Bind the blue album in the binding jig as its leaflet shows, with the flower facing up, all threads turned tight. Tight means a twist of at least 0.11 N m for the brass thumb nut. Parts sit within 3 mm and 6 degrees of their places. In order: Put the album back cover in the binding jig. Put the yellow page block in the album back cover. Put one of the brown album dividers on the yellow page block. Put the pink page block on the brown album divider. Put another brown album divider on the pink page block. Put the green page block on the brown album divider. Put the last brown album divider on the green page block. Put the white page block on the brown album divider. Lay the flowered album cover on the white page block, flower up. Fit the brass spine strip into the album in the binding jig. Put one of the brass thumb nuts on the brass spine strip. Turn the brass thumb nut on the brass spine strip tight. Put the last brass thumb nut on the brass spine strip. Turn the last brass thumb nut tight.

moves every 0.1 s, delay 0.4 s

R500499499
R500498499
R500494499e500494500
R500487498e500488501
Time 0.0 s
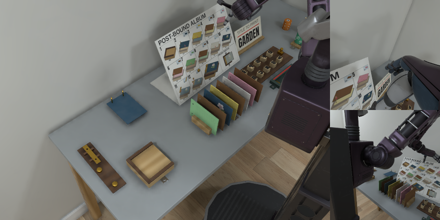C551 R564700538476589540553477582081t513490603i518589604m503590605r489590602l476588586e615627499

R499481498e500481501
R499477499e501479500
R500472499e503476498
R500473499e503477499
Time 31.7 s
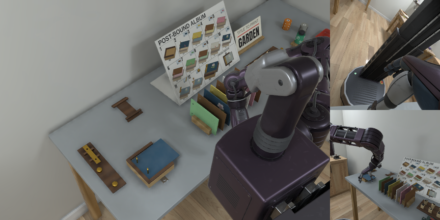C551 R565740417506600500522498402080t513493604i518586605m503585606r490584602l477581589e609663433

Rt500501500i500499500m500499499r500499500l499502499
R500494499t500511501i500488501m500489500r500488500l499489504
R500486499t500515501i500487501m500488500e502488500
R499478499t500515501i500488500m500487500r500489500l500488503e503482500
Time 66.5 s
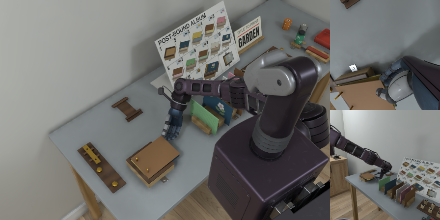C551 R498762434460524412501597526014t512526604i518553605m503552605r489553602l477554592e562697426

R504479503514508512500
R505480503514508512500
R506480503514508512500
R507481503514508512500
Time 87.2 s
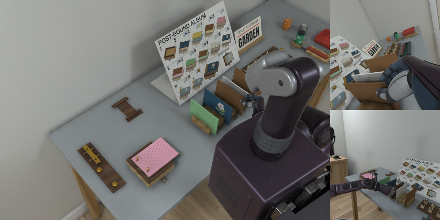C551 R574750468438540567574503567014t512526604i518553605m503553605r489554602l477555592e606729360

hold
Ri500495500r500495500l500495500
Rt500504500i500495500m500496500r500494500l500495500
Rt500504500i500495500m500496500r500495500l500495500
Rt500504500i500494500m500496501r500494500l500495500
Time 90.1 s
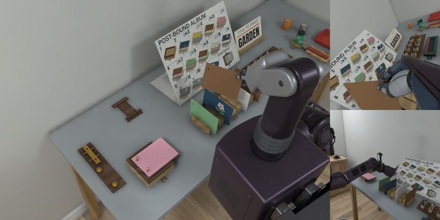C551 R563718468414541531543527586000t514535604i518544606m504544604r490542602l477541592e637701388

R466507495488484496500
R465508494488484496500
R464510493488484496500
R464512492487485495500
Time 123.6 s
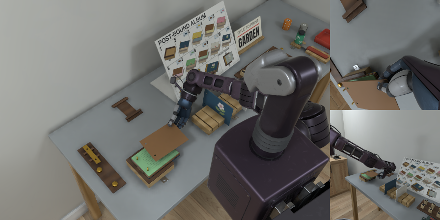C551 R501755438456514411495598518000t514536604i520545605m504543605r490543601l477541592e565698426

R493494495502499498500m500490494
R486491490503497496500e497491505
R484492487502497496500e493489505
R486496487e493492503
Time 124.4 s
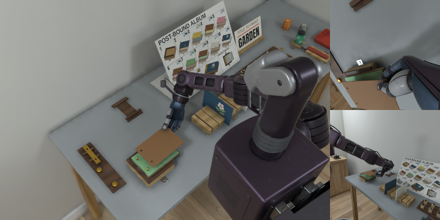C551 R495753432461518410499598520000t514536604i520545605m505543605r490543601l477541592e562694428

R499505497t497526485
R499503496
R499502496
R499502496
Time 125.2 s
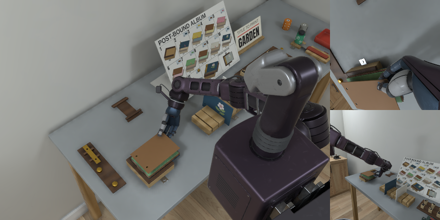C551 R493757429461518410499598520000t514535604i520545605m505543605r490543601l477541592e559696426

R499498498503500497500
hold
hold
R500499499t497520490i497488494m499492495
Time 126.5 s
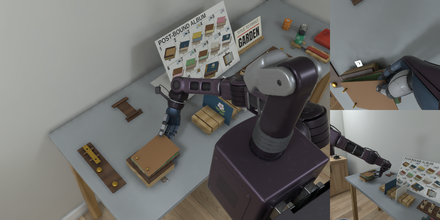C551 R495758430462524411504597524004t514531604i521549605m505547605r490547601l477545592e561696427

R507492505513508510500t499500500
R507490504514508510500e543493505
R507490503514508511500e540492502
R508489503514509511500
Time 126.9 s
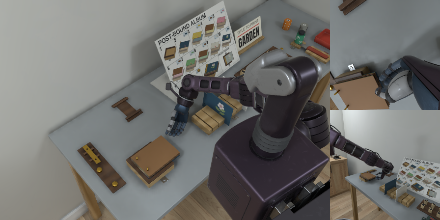C551 R501759436456525414497596529014t513526604i518553605m504553605r490552602l477554591e573696429

R510490502514509511500
R511490502514509510500
R512490502514509510500
R513489502514509510500
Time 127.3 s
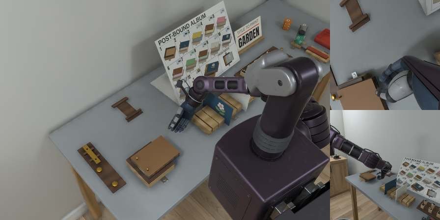C551 R504755439442533426487586549014t513526604i518552605m504553605r490553602l477555592e590693430

R516489502514510511500
R518489501513510511500
R520489499513510510500
R523489499513510510500
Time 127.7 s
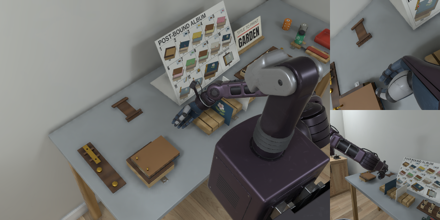C551 R508751441428538442484572567014t513526604i518552605m504553605r490553602l477555592e603690427

R527489500514511510500
R530489500514511509500
R534489500513512509500
R537489500512513508500
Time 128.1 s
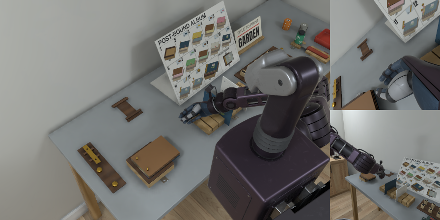C551 R516746442415536460485555582014t513526604i518552605m504553605r490553602l477555592e617693419

R537492500510512506500
R535494501508511505500
R536494501507511504500
R541495501507513503500
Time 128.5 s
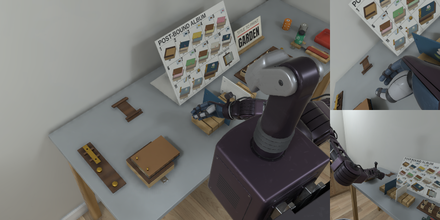C551 R529741442407530480492537592014t513526604i518552605m504553605r490553602l477555592e630701400

R548496502507515501500
R553497504506516500500
R549499505504515499500
R542501507502514498500
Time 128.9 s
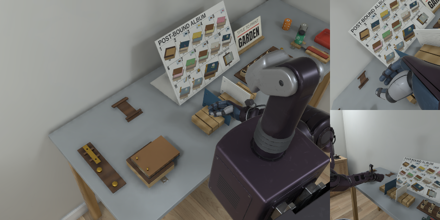C551 R544737443403525498505526597014t513526604i518552605m504553605r490553602l477555592e637704381

R536503509501513497500
R534505511501514496500
R532508515501516495500
R531510519501517493500
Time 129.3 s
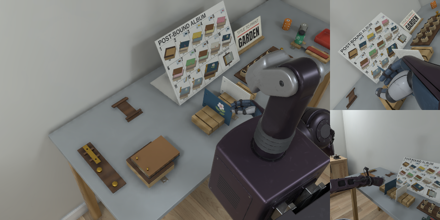C551 R564736445405524519524518595014t513526604i518552605m504553605r490553602l477555592e641703363

R525512522501518492500e482520494
R519514525501518491500
R511515527502518491500
R505515527503517492500
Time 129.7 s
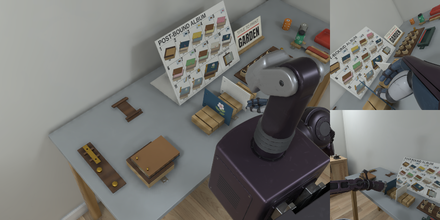C551 R579738451412529538544515589014t513526604i518552605m504553605r490553602l477555592e637707356

R501513522502514493500
R499510517502510495500
R499506510501505497500
hold
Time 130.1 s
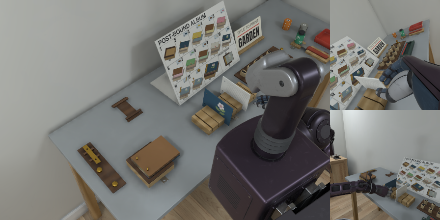C551 R587744462429538559566506575014t513526604i518552605m504553605r490553602l477555592e625719357

hold
hold
R493502504
R488504508501500500500
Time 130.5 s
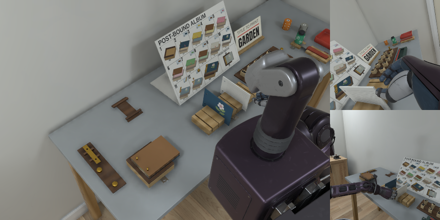C551 R588748468439541568574500567014t513526604i518552605m504553605r490553602l477555592e617724359

R486505511
R487505511
R488506511
R490506510
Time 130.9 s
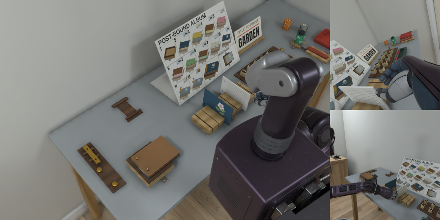C551 R586748469439540568574500567014t513526604i518552605m504553605r490553602l477555592e614725360

R493503506
hold
hold
Rt500504500i500496500m500495500r500495500l500495500
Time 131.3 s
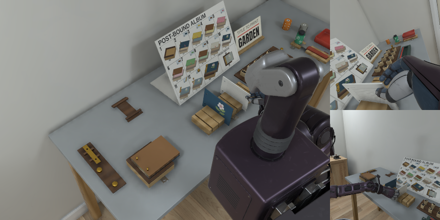C551 R581751474439540568574500567014t513526604i518552605m504553605r490553602l477555592e609728365

hold
Rt500504500i500496500m500495500r500495500l500494500
Rt500504500i500495500m500495500r500495500l500494500
Rt500504500m500495500r500495500l500494500
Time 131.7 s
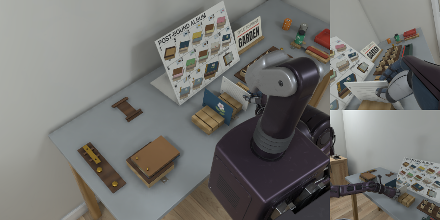C551 R580751475439540568574500567012t513527604i518552605m504552605r490552602l477554592e608728365

Rt500504500i499495500m500495500r500495500
R499500500t500505498i499498499m500499499r500498499l500496500
R499500500500500501500t502517493i499492496m500497497r500497499
Rt503527486i499488494m500494496r501495498
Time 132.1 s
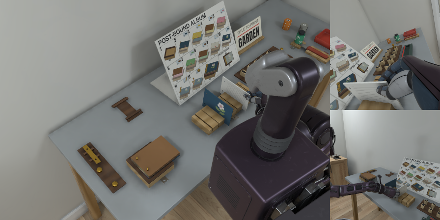C551 R580751475439540568574500567002t513531605i518546605m504545606r489546603l477546592e608728365

Rt504529485i499486493m500492496r501495498
Ri499485493r501494497
Rt504527486m501491496
hold
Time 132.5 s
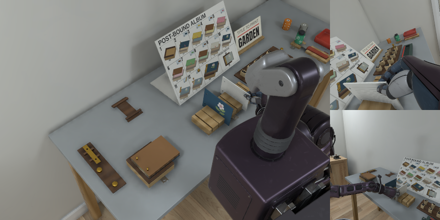C551 R580751475438539568574500567000t513533604i517545605m504545605r489545603l476543592e608728365

hold
R499488499e509496502
R498476499e517492505
R496464501500497501500
R492458502500493502500
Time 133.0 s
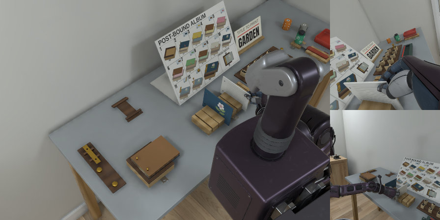C551 R581751475438539568574500567000t513534604i518544605m504545605r489545602l476542592e608728365

R487460504500489503500t503527485m500493496r501497499
R483466505498486504500
R482473506497486504500
R481478505496487503500
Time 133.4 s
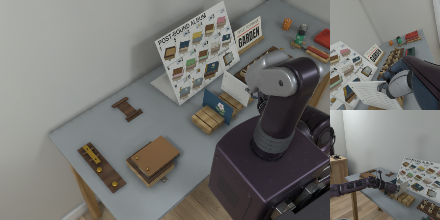C551 R579738475435539565571501570000t514534604i518545605m504544605r489542601l476542592e618723369

R477481505493487503500t501526486i498483491e523465535
R473482506491485502500
R471487506488485502500
R470492504486485501500
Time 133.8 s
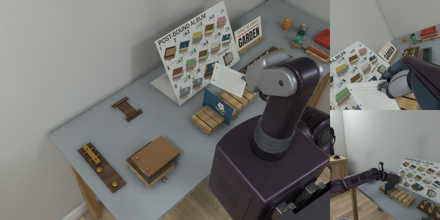C551 R572726477422537551557507582000t514535604i518546605m504544605r490543602l476542592e630712380

R469496502485486500500
R471500501485487500500
R471504499485487499500
R472506497484487498500
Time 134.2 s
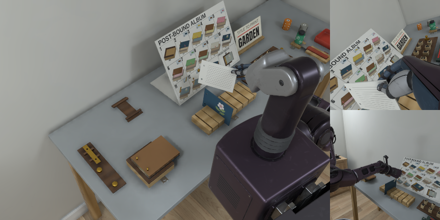C551 R560721479413541527538523590000t514534604i520545605m504544605r490543602l476542592e635696398

R472508495484488498500
R471510493484488498500
R469513491484488498500
R469514489484488497500
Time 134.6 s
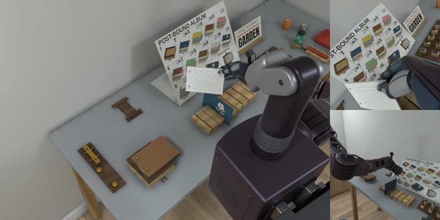C551 R548723478411545501522543588000t514534604i520545605m504544605r490543602l476542592e631687411

R471515487485488497500
R472516485485488497500
R472517483484488497500
R472518481484488496500
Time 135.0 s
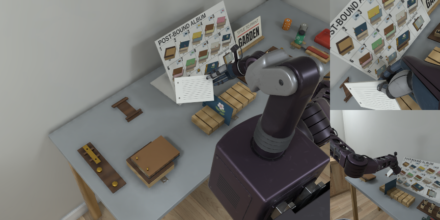C551 R536728474414545476510561578000t514534604i520545605m504544605r490543602l476542592e620692418

R473519478485488496500
R473519476485488496500
R474520474485487497500e465503508
R474521472486487497500e465499509
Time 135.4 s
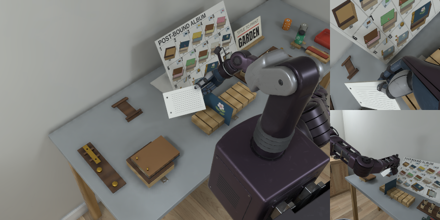C551 R525736467422540451500578563000t514534604i520545605m504544605r490543602l476542592e605697423

R474521470486487496500e463496509
R474521468486487496500e459495507
R476520467487487497500e458496504
R478519467488488497500e457499499
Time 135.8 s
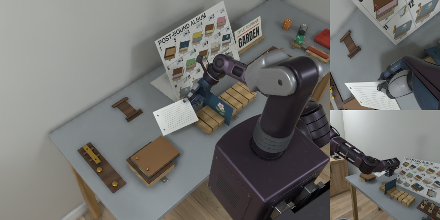C551 R514744456435530430494590544000t514534604i520545605m504545605r490543602l476542592e590698426

R482516471490490497500t500526486r501496498e459500496
R486512477492492498500e466500494
R492506487e480500496
Re493501498
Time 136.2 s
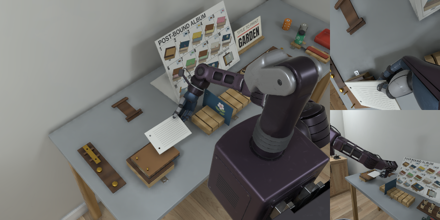C551 R504752442451517415492597524000t514534604i520545605m504545605r490544602l476542592e573697428

R500500499
hold
R499499498500500499500
R493495495498500496500
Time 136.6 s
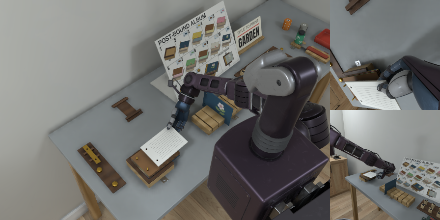C551 R501755436457512410492598516000t514534604i520545605m504544605r490543602l476542592e564697426

R487492491496500494500e488492501
R485493488496500495500e488492502
R485496487497500497500e490495500
R488500488e493498499
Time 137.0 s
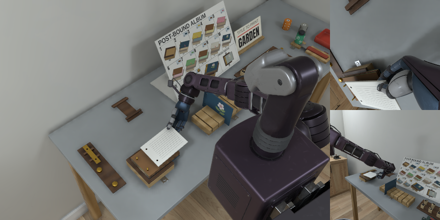C551 R500755436457511410494599515000t514534604i520545605m504544605r490543602l476542592e563697426

R490503489e494500498
R494505492e495502497
R497506495e495503496
R499505497e497503496
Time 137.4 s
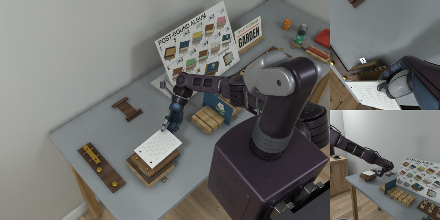C551 R494754431458510410499599511000t514534604i520545605m504544605r490543602l476542592e558695427

R499504497e497502496
R499502497
R499502496
R499503496501500499500
